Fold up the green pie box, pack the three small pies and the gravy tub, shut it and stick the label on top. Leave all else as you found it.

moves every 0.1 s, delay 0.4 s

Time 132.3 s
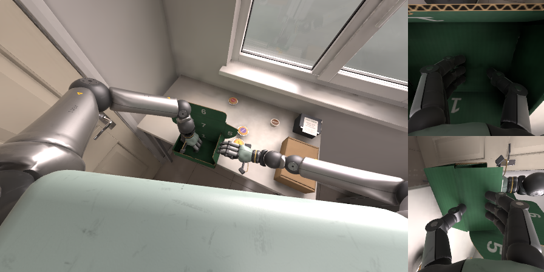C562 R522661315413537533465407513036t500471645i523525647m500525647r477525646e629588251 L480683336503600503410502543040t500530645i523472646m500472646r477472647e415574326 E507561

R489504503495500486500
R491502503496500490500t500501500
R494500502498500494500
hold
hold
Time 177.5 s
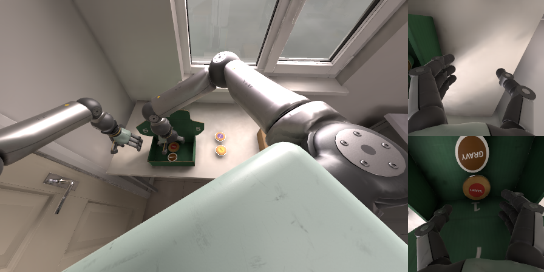C558 R457666346501597524400500504092t500444645i523554647m500553647r477554647e517559345 L397666341501600507400501505079t500549645i523452646m500453647r477453647e385561271 E470558

R552500490494489499500
R553501490494489498500e551495501
R552501490494489498500e550496497
R552501490494489498500e550498493
R552500490495488498500e551497491
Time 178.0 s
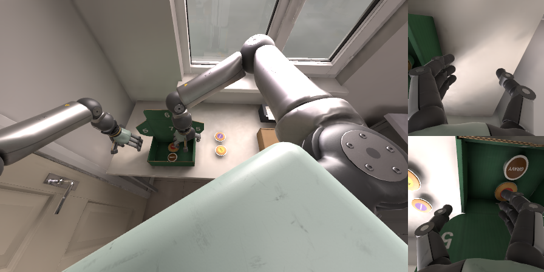C558 R480660341499599515401501486092t500444645i523554647m500553647r477554647e542553350 L397666341501600507400501505079t500549645i523452646m500453647r477453647e385561270 E470558

R547499497496485499500e548496487
R542499505497480499500
R532504512498478499500
R522512515499478499500e520509491 Le503501503
R512525512500484499500e506516497
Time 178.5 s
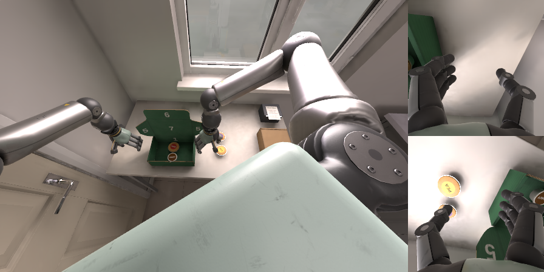C558 R508660335499600504406501465092t500444645i523554647m500553647r477554647e570550347 L397665341501600507400501505079t500549645i523452646m500453647r477453647e384561271 E470558

R505536505
R501527500
R499510498501499500500
hold
R500498497500500500500
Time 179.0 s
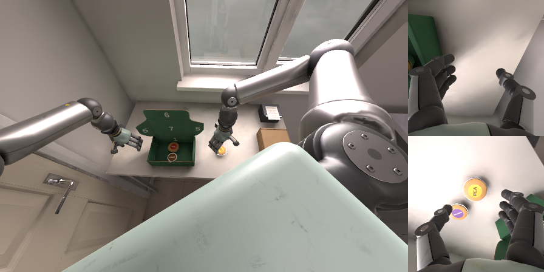C558 R524666340499600500425499434092t500444645i523554647m500553647r477554647e586553341 L397666341501600507400500505079t500549645i523452646m500453647r477453647e384561271 E470558

hold
R500500499t500501500
R500509499t500504500i500496500m500496500r500497500
R500519498t500505500r500496500
R500523498i500496500m500496500
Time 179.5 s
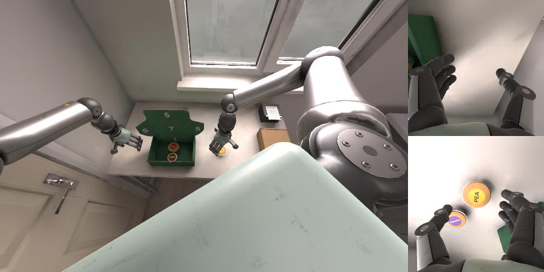C558 R524673340500600500426500433092t500444645i523554647m500553647r477554647e584557342 L397665341501600507400500505079t500549645i523452646m500453647r477453647e384561271 E470558

R500522498t500503500i500495500m500496500r500496500
R500514498t500502500m500496500r500496500
R500505498t500502500i500495500m500496500r500496500
Rt500503500i500495500m500496500r500496500
Rt500504500i500495500m500495500r500496500
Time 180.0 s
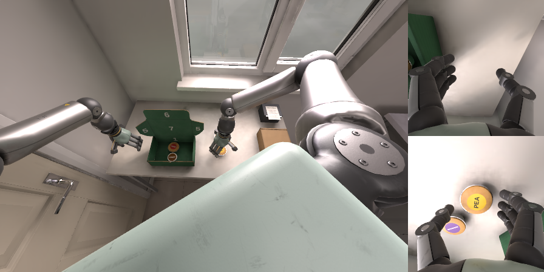C558 R524680340500600500426500433085t500448645i523551647m500550647r477551647e582560342 L397665341501600507400500505079t500549645i523452646m500453647r477453647e384561271 E470558

R500499499t500504500i500495500r500496500
Rt500504500i500495500m500495500r500496500
Rt500504500i500495500m500495500r500495500
Rt500504500i500495500m500495500r500495500
Rt500504500i500495500m500495500r500495500
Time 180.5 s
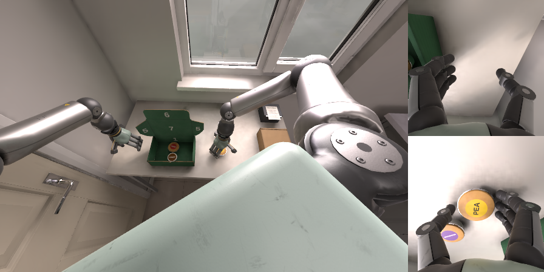C558 R524684340500600500426500433076t500451645i523544647m500544647r477545647e581563342 L397665341501600507400500505079t500549645i523452646m500453647r477453647e384561271 E470558

Rt500505500i500495500m500495500r500495500
Rt500505500i500495500m500495500r500495500
Rt500505500i500495500m500495500r500495500
Rt500499500i500495500m500500499r500495500
Rt500499500i500495500r500495500
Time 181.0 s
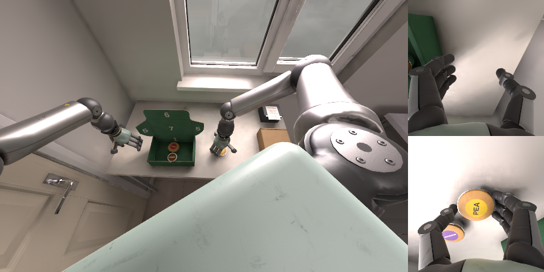C558 R524684340500600500426500433063t500456645i523536647m500537647r477538647e581563342 L397665341501600507400500505079t500549645i523452646m500453647r477453647e384561271 E470558

Ri500500499r500494500
Ri500501500r500494500
Rr500494500
Rr500494500
Rr500494500
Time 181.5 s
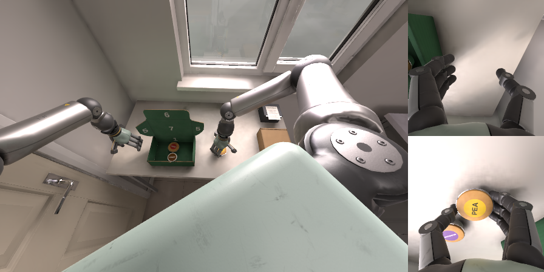C558 R524684340500600500426500433060t500457645i523531647m500535646r477531647e581563342 L397665341501600507400500505079t500549645i523452646m500453647r477453647e384561271 E470558

Rr500494500
Rr500494500
Rr500494500
Rt500501500i500499500r500499500
Rt500504500i500497500m500498501r500498499
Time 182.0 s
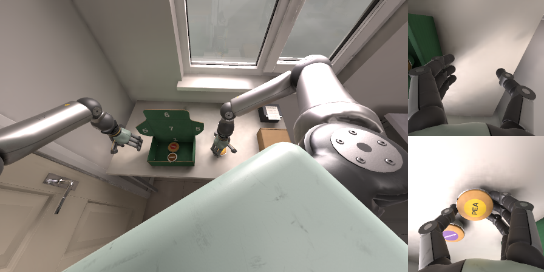C558 R524684340500600500426500433061t500457645i523532647m500536646r477523647e581563342 L397665341501600507400500505079t500549645i523452646m500453647r477453647e384561271 E470558

Rt500506499i500497499m500497500
R499498498i500497499
Rt500506499i500496499m500497500r500497499
Ri500495499r500497499
Rt500505500i500494499m500497500
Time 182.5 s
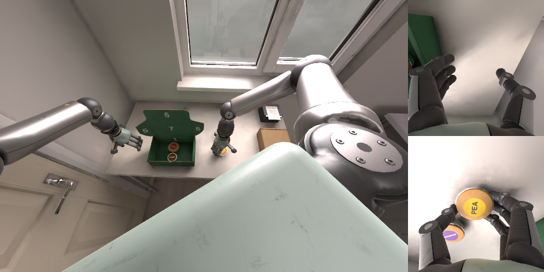C558 R524684340500600500426500433059t500458645i523532647m500535646r477518647e581563342 L397665341501600507400500505079t500549645i523452646m500453647r477453647e384561271 E470558

hold
R500492499
R500475499
R500459499
R500451498e510474498
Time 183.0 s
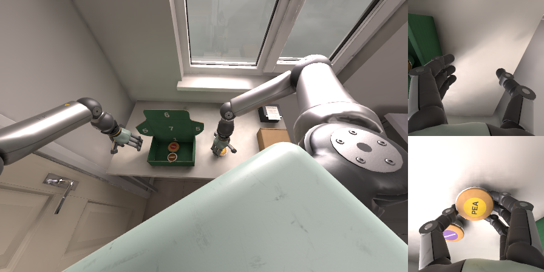C558 R524684339500600500426500433056t500460645i523531646m500534647r477516646e581563342 L397665341501600507400500505079t500549645i523452646m500453647r477453647e384561271 E470558

R498454496500497500500e506477498
R491466490500489499500
R483480485500482499500
R475494483500478500500
R467500486500477500500
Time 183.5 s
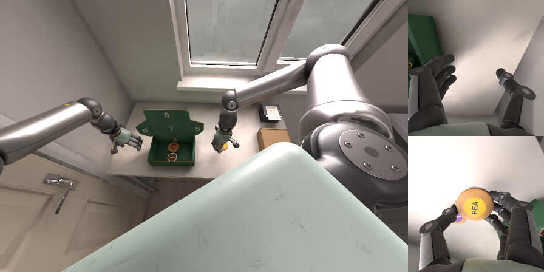C558 R524667339499600500426500433056t500460645i523531646m500534647r477516646e586555341 L397665341501600507400500505079t500549645i523452646m500453647r477453647e384561271 E470558

R457502492500480500500e449500516
R451500498500483500500
R448499501500484500500
R448498502500485500500
R450499502500485500500r500499500
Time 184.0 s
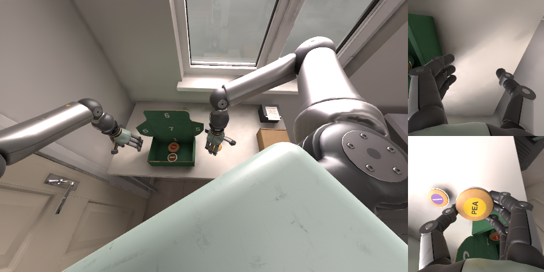C558 R511661333500600500454500411056t500460645i523531646m500534647r477516646e577552345 L397666341501600507400500505079t500549645i523452646m500453647r477453647e385561271 E470558

R450499502500485500500
R453499501500486500500e451500497
R462499501500489501500e461498496
R480499501501494501500e480498497
Re494499499
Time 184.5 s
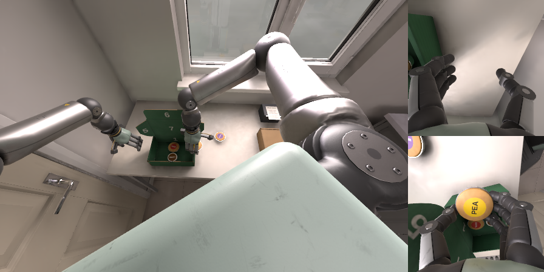C558 R484660336500600500482500402056t500460645i523531646m500534647r477516646e549552350 L397665341501600507400501505079t500549645i523452646m500453647r477453647e385561271 E470558

R502499499
hold
hold
hold
R501499499
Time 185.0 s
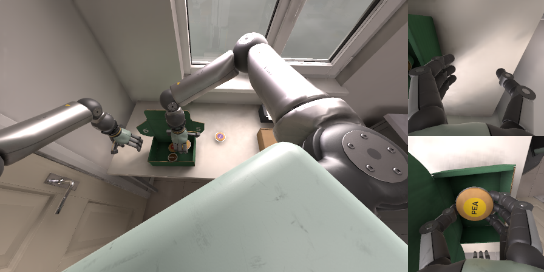C558 R471661337500600500495500400056t500460645i523531646m500534647r477516646e534551350 L397666341501600507400501505079t500549645i523452646m500453647r477453647e385561271 E470558

hold
hold
R501499500
hold
R500500499
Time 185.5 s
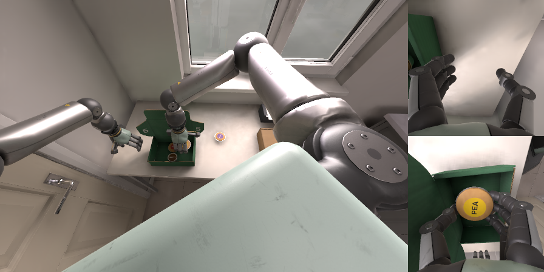C558 R472661337500600500495500400056t500460645i523531646m500534647r477516646e534551350 L397666341501600507400501505079t500549645i523452646m500453647r477453647e385561271 E470558

R500514497
R500532495
R501541496
R501540498
R501533499
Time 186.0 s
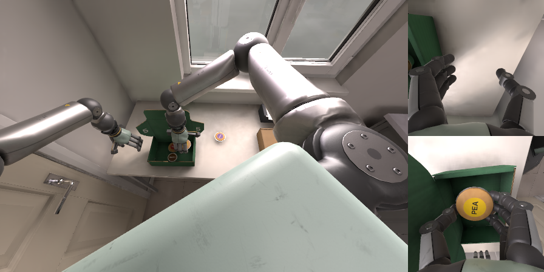C558 R471662337500600500494500400056t500460645i523531646m500534647r477516646e534551350 L397666341501600507400501505079t500549645i523452646m500453647r477453647e385561271 E470558

R501524499
R500512499
hold
hold
hold
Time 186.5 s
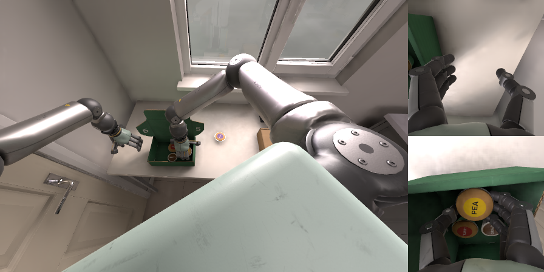C558 R472681336500600500495500400056t500460645i523531646m500534647r477516646e530564348 L397666341501600507400501505079t500549645i523452646m500453647r477453647e385561270 E470558

hold
R501499499t500503500i500497500r500500501
Rt500501500i500499500m500499500r500500501
Rt500499500i500501500m500501500r500501500
hold
Rt500499500i500501500m500502500r500501499
Rt500499500i500501500r500502500
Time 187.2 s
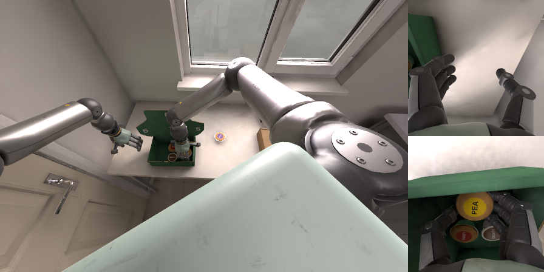C558 R471684336500600500495500400056t500460645i523532647m500534647r477517647e530566347 L397666341501600507400501505079t500549645i523452646m500453647r477453647e385561271 E470558

Rt500495500i500504500m500504500r500505500
Rt500492500i500509500m500507500r500511500
Rt500490500i500512500m500510500r500517500
Rt500489500i500512500m500512500r500521500
Rt500488500i500512500m500512500r500523500
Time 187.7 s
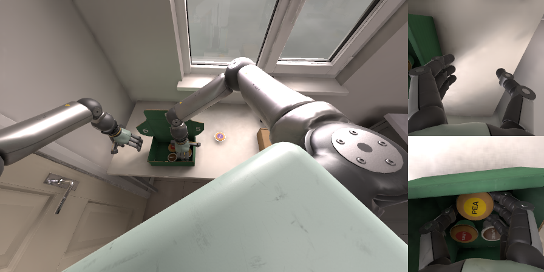C558 R472684336500600500495500400060t500458645i523533647m500535647r477518647e530566347 L397666341501600507400501505079t500549645i523452646m500453647r477453647e385561271 E470558

Rt500490500i500510500m500509500r500520500
Rt500494500
Rt500498500
Rt500501500
Rt500502500
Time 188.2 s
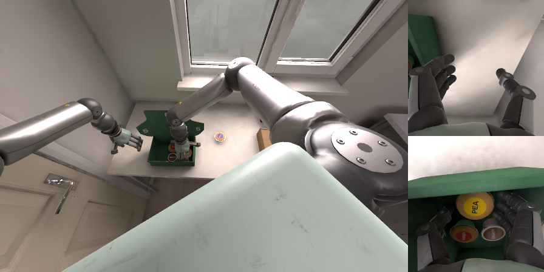C558 R471684336500600500495500400088t500444645i523549647m500550647r477544647e530566347 L397666341501600507400501505079t500549645i523452646m500453647r477453647e385561271 E470558

Rt500502500
Rt500502500
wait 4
R500492499
R500474497
R503457496e508473506
R508449497500501501500e515467507
R519454498500504503500
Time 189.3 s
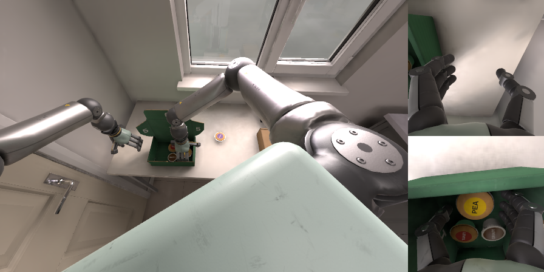C558 R472683336500600500495500400092t500444645i523554647m500553647r477553647e530566347 L397666341501600507400501505079t500549645i523452646m500453647r477453647e385561271 E470558

R536470499501507507500
R550486501502509509500
R557496502502510510500
R557500502502511510500
R556502503501511510500e586504475
